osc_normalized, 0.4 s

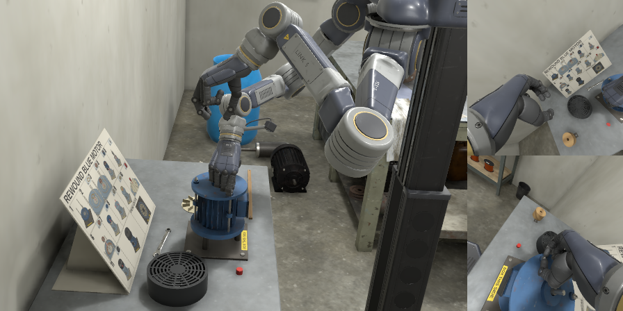R 397 52 192, 0 0 -100, 15 99 0, 0, tips 18 35 106, 18 56 108, 6 44 69, -10 41 61, -21 40 56. L 435 220 481, 3 1 -100, -99 11 -2, 26, tips 15 -27 124, 24 -67 125, 7 -67 125, -10 -40 66, -21 -39 59. Base. Camera 406 1308 898, -1 -90 -43, -100 -2 5

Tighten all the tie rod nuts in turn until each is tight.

[0.001, 0.000, -0.002, 0.000, 0.000, 0.000, 1.00, 0.000, 0.016, -0.009, 0.003, -0.006, -0.006, 0.000, 0.000, -0.008, 0.000, 0.000, 0.000, -0.002, 0.000, -0.006, 0.000, 0.000, 0.000, 0.000, 0.000, 0.000, 0.45, 0.000, 0.000, 0.000, 0.000, 0.000, 0.000, 0.000, 0.000, 0.000, 0.000, 0.000, 0.000, 0.000, 0.000, 0.000, 0.000, 0.000, 0.000]
